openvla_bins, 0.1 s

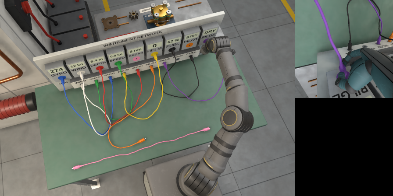R 296 -264 1175, 33 -59 74, -60 47 64, 2, tips 15 29 90, 20 49 91, 6 38 53. Base. Camera 1181, -1 -37 -93

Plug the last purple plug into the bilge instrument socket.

128 128 128 128 128 128 0 128 130 127 129 126 127 128 128 128 128 128 128
